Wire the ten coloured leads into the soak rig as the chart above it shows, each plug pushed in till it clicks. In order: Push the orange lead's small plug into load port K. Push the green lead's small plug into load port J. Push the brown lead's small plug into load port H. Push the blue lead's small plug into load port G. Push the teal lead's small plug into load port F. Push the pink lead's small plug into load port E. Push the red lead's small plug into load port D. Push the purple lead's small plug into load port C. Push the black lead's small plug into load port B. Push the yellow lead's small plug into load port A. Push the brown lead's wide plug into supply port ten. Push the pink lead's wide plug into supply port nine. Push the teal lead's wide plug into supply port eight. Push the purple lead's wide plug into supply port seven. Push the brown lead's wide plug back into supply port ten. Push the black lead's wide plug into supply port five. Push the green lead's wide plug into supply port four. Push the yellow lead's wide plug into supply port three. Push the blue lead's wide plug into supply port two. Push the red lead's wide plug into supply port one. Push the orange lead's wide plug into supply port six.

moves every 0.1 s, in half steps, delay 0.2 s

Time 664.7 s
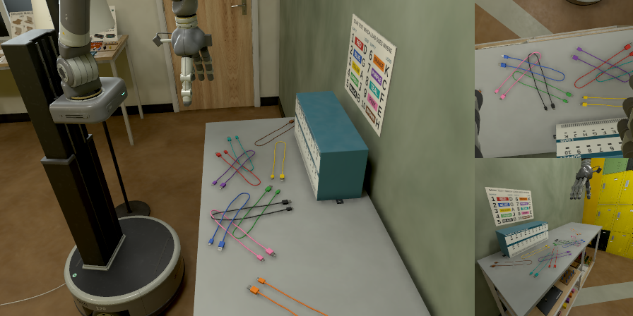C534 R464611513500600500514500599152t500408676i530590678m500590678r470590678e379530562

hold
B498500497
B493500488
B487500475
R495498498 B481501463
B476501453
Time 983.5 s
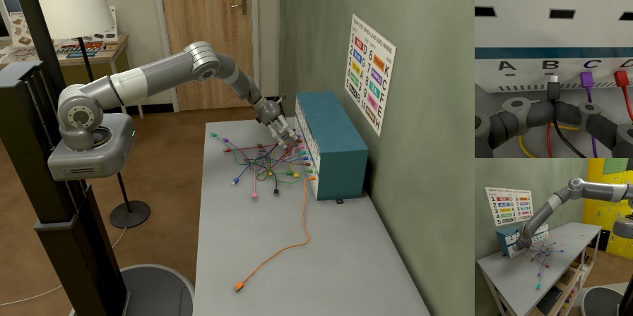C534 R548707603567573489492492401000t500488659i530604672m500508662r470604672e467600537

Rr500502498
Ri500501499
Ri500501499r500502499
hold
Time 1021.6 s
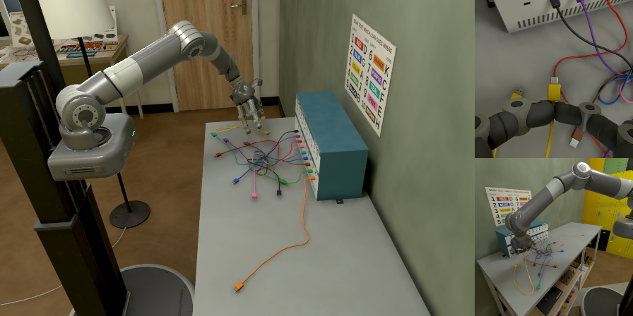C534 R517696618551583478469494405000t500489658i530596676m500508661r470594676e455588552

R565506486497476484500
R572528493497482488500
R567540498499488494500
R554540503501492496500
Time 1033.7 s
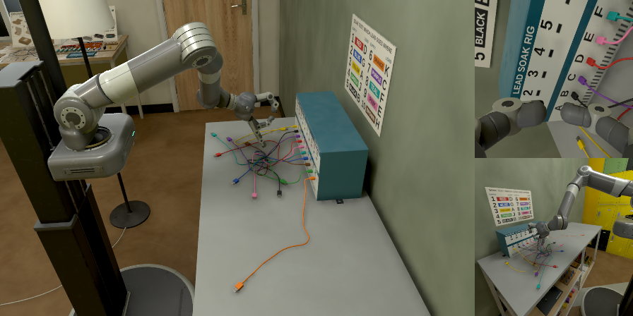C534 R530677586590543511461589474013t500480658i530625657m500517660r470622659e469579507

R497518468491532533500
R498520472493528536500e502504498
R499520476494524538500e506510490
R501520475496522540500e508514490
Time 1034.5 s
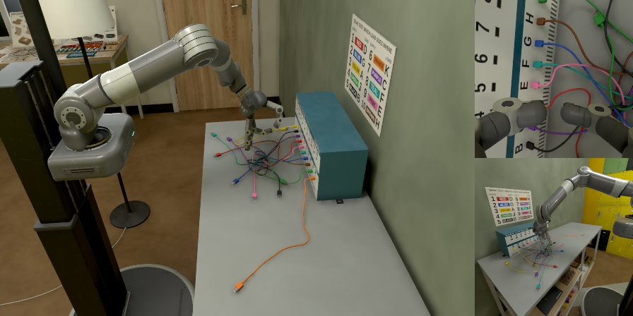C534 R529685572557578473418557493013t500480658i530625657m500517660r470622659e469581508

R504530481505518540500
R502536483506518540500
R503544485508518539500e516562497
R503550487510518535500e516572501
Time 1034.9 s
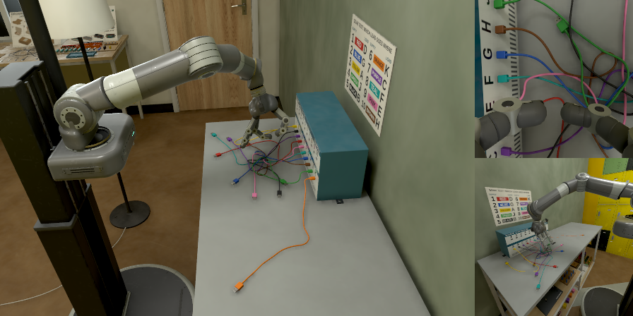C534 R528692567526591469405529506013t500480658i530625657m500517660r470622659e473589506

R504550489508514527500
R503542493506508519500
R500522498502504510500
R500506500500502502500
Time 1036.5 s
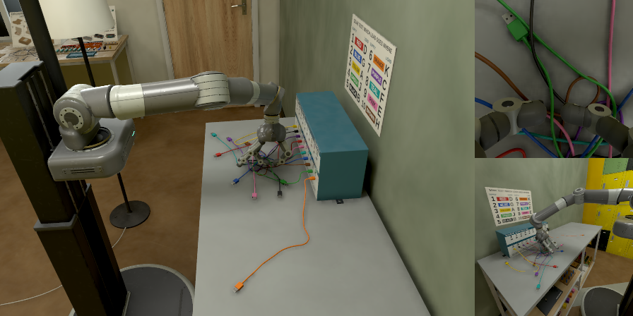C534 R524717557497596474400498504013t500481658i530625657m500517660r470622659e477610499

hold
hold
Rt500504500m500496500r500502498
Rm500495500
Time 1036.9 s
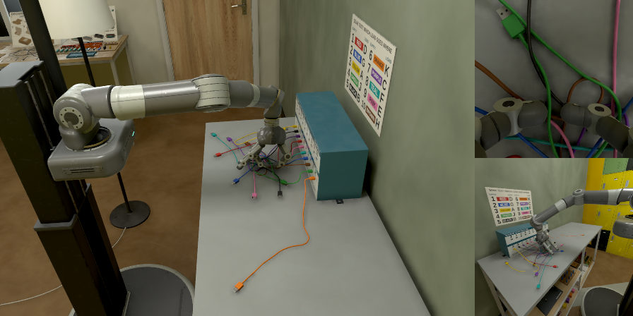C534 R524720557497596474400498504012t500481658i530625657m500517660r470622659e477612500

Rt500504500
Rt500504500m500495500r500503497
Rm500495500
Rt500504500m500495500
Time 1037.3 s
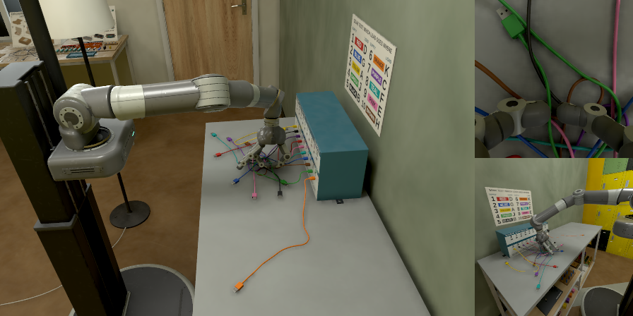C534 R524720557497596474400498504004t500485658i530625657m500512660r470621660e477612500

Rt500504500m500495500
Rt500504500m500495500
Rt500505500m500495500
Rm500495499
Rt500506499
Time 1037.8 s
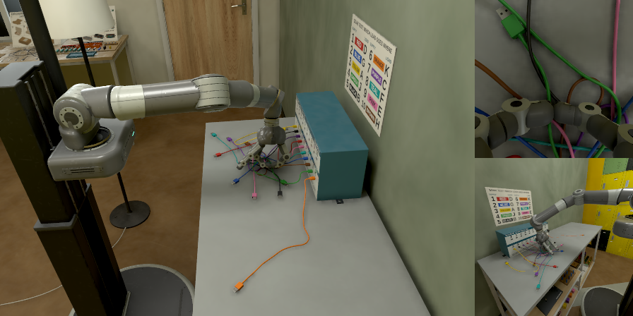C534 R524720557496596474400498504000t500488659i530625657m500508662r470621661e477612500

Rt500504499m500497498
Rt500505496i500497502m500490494r500503498
Rt500510492i500493506m500482488r500499500
R500494500t500515489i500493506m500475482r500495504
R500488500t500516489i500492506m500474481r500492506
R500486500i500492506r500492506
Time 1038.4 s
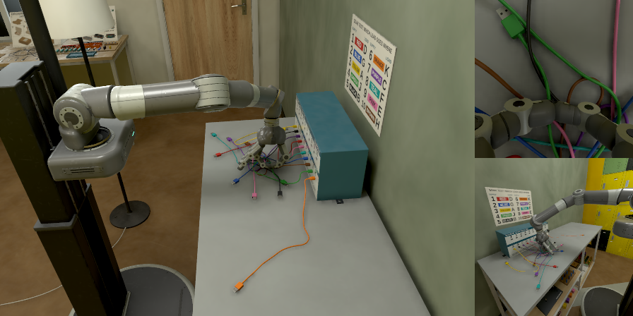C534 R524720557496596474400498504000t500490659i530620660m500507661r470620661e477612500

R500488500i500492506r500492506
R500492500i500492505r500492505
Rt500515490i500492505r500492505
Ri500492505r500492505
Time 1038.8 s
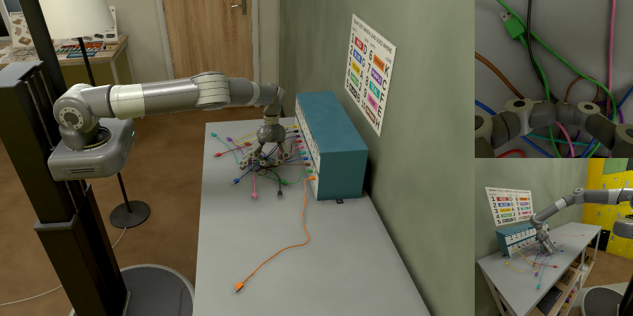C534 R524717557497596474400498504000t500491658i530611668m500507661r470611668e477610500

Ri500492505r500492505
Ri500492504
Ri500495502r500497501
Ri500497501r500499500
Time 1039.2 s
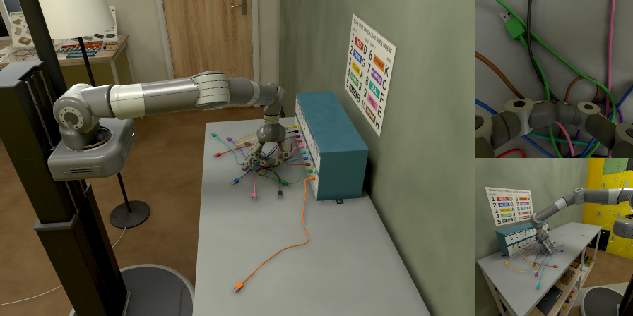C534 R524717557496596474400498504000t500491658i530601674m500507661r470601674e477610500

Ri500497501r500499500
Rr500497501
Rr500496501
Rr500497501
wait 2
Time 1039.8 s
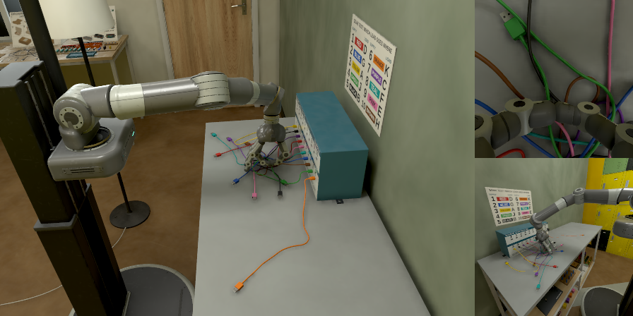C534 R524717557496596474400498504000t500491658i530595676m500507661r470596676e477610500

hold
hold
hold
hold
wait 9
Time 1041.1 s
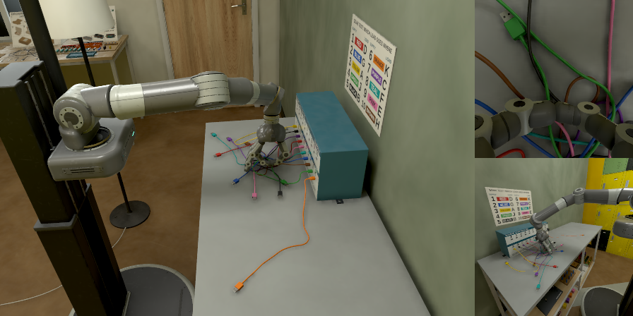C534 R524717557496596474400498504000t500491658i530595676m500507661r470595676e477610500

R505500503500496502500
R508500507500494502500t500509493i500507497m500482487r500507497
R506510507500496502500t500499497i500517491m500497495r500517491
R503518503t500491500i500522487m500508499r500522487
R500520500t500490501i500519487m500510500r500519487
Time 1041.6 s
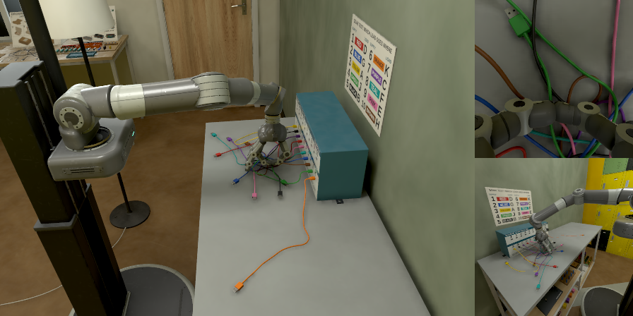C534 R525717558496596474400496502000t500490658i530599674m500507661r470599674e477610500

R500516500t500491501i500514489m500508501r500514489
R500512500t500493500
Ri500505496r500505496
R500502498t500497500
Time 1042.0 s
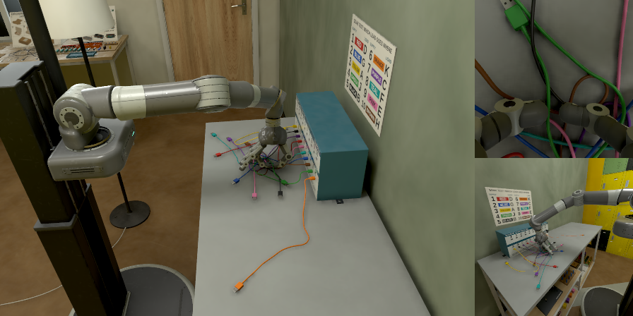C534 R525721558496596474400496502011t500481658i530621660m500516660r470622660e477613502

hold
Rt500499501
Rt500504501m500496500
Rt500506501m500495500
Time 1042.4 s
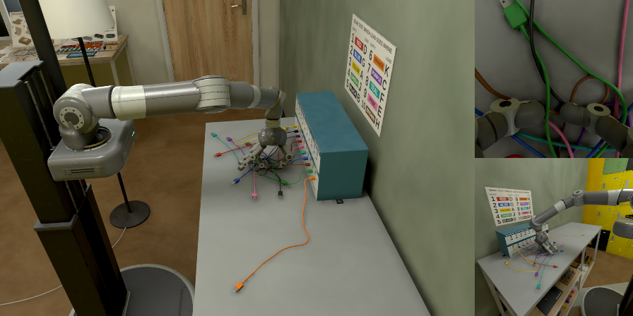C534 R525722558496596474400496501014t500478657i530625657m500516660r470625657e477613502

Rm500495500
R500502500t500505500m500495500
Rt500504500m500495500
Rt500504500m500495500
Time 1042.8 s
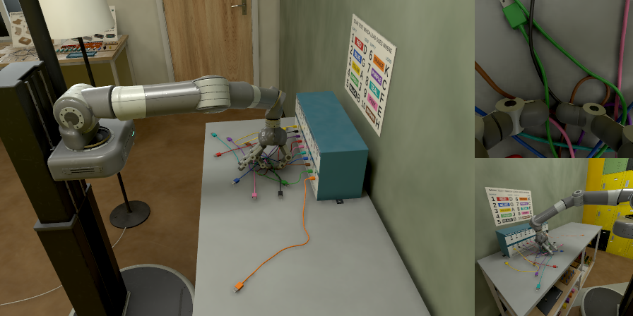C534 R525722558496596474400496502005t500483658i530625657m500512660r470625657e477613502

R500498500t500505500m500495500
R500494500t500505499m500495500
R500488500t500505499
R500484500t500506499e501498496
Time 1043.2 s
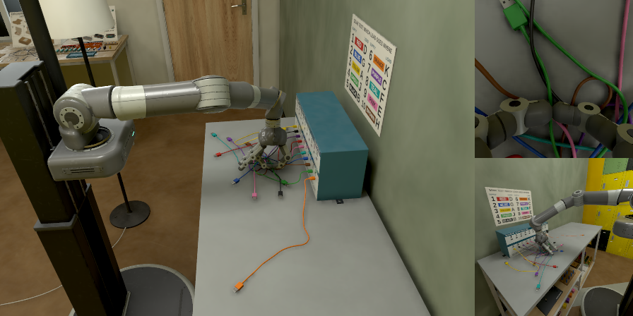C534 R525721558496596474400496501000t500487659i530625657m500507661r470625657e477613502

R500482500
R500488500t500506498
Rt500503497m500494496
Rt500508494i500497503m500486491r500497503
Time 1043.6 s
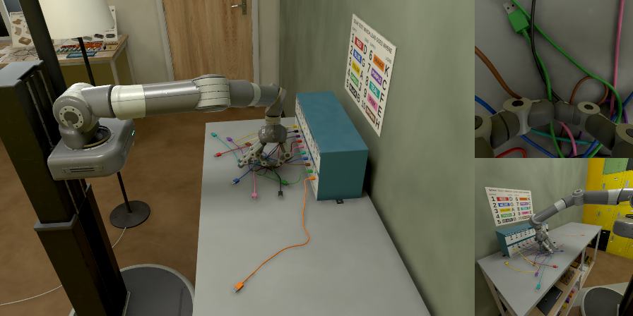C534 R525718558496597474400496502000t500489660i530625657m500508663r470625657e477612501

Rt500513491i500494506m500478485r500493506
Rt500516488i500491508m500473480r500491508
Ri500491507m500474481r500492506
Ri500491507r500492506
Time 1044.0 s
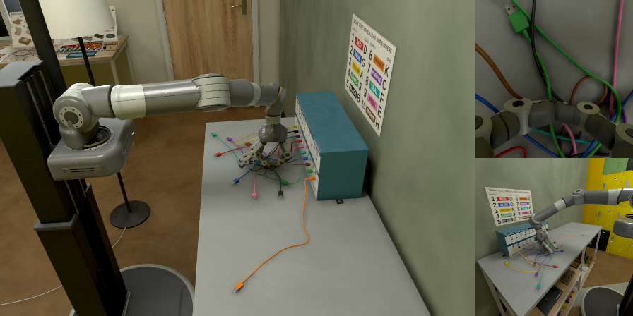C534 R525718558496596474400496502000t500490659i530621660m500507661r470621661e477612501

Ri500493505r500492506
Ri500493505r500492505
Ri500496502r500493504
Ri500497502r500496502
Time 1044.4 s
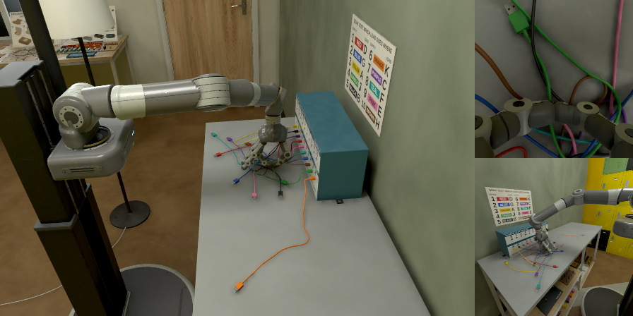C534 R525718558496596474400496502000t500490658i530611668m500506661r470611668e477612501

Ri500498501r500494503
Ri500496502r500493504
Ri500497502
Ri500496502r500495502
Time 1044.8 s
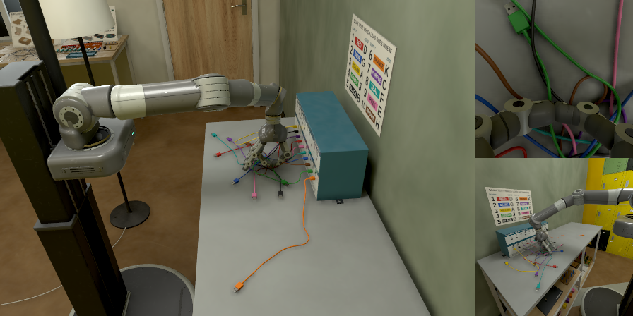C534 R525718558496596474400496502000t500490658i530606671m500506661r470603673e477612501

hold
Ri500498501r500498501
Ri500498501r500497501
Ri500497501
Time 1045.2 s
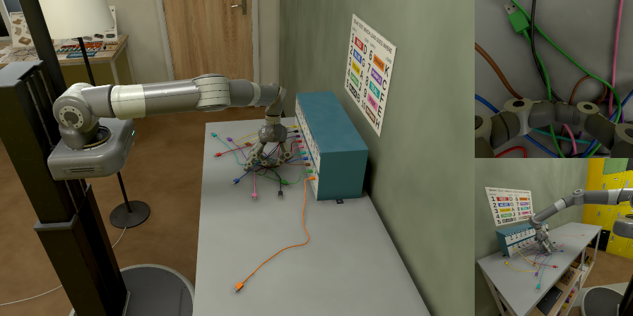C534 R525718558496596474400496502000t500490658i530601674m500506661r470597675e477612501

Ri500498501
Ri500498501
Ri500497501
Ri500498501
Ri500498501
Ri500498501
Ri500498500
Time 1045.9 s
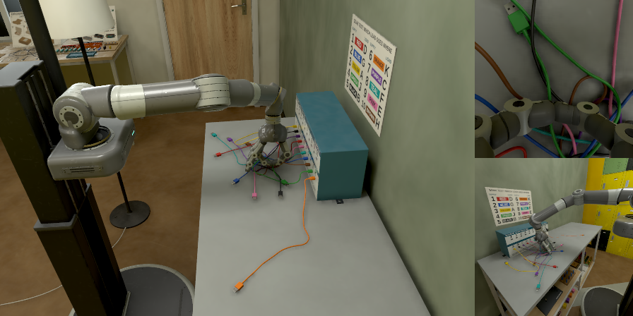C534 R525718558496596474400496501000t500490658i530596676m500506661r470595676e477612501

Ri500499500
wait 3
Ri500499500
hold
R501500496500498500500t500514490i500502499m500477483r500502499
R504500489500494500500t500505495i500513494m500489491r500513494
R505504487500492500500t500494498i500519490m500505497r500522487
R503512493t500490499i500521487m500512499
